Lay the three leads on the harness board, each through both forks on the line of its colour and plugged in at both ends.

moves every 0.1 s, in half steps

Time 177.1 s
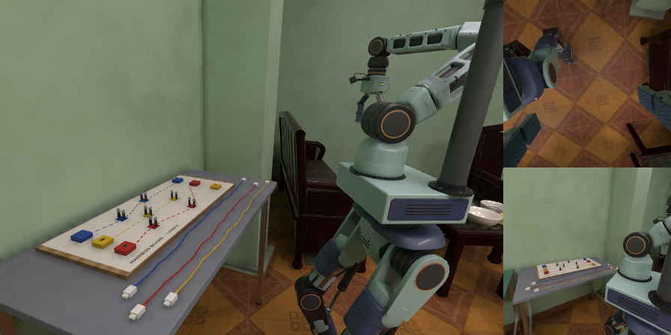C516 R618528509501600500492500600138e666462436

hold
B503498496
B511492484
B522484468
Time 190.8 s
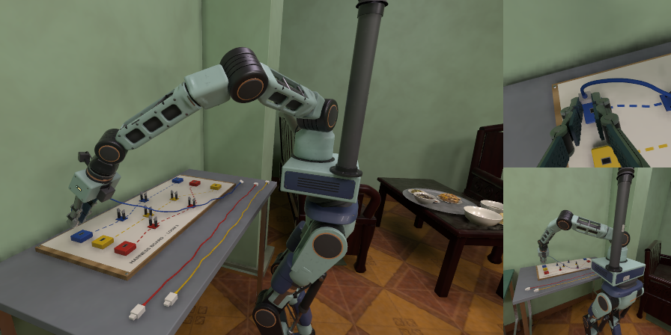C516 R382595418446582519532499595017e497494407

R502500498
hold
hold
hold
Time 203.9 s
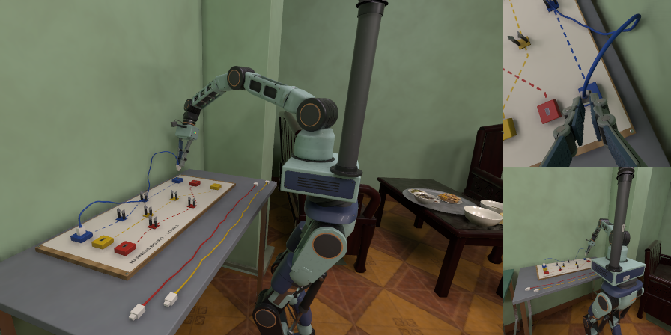C516 R419590551485590460409503541011e492492526

R497536495494478509500
R500518500497490505500
hold
R500500500
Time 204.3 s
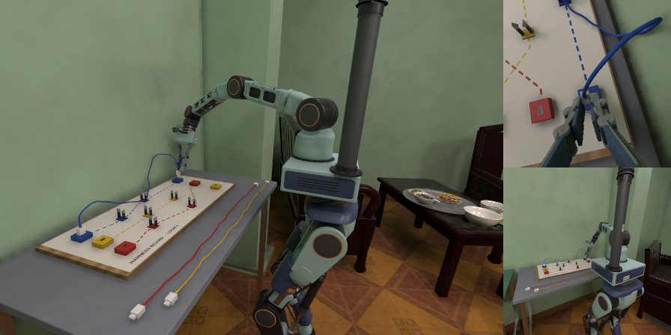C516 R418595550485588455405500532011e491499529

hold
hold
hold
R495508497503500503500
R493518495503502505500
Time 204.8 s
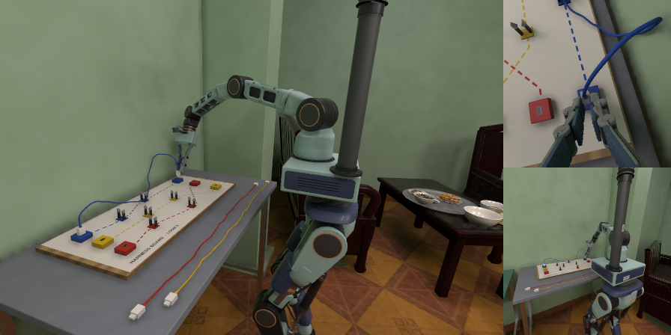C516 R418595550484588456405499532011e491498529

R495516495
R498510498500500502500
R498508500
R500510502
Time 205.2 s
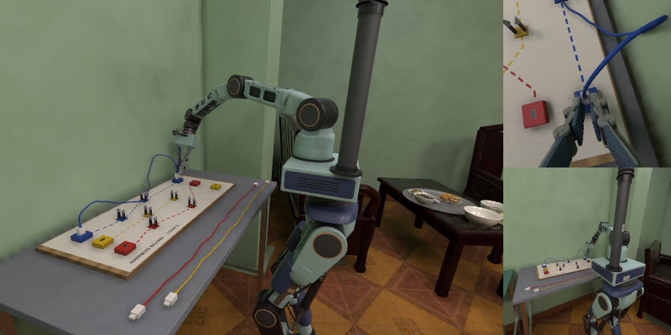C516 R417598549482588457405497532011e491499529

R502516502
R502524500
R504534499
R504542499
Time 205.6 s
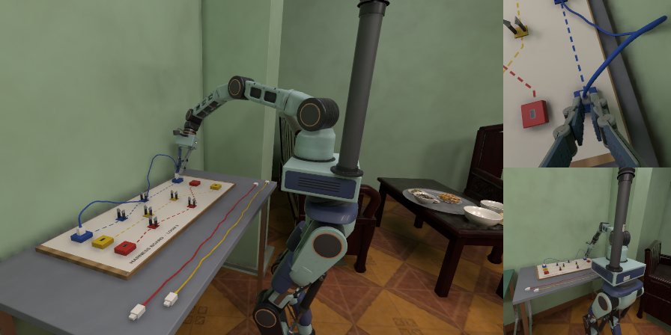C516 R417598550481588456406496533011e492500530

R503542495
hold
hold
hold
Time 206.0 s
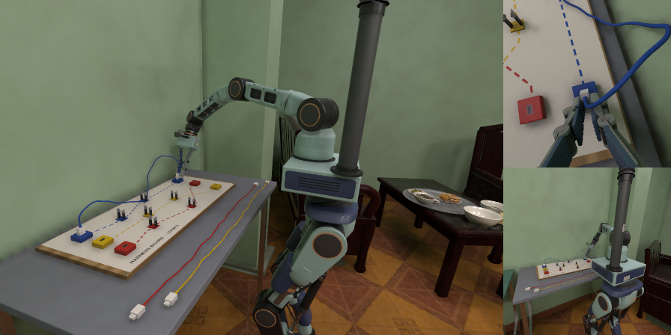C516 R418600551481588457406496533011e492501530

R499526484
hold
R499530484
R499532484
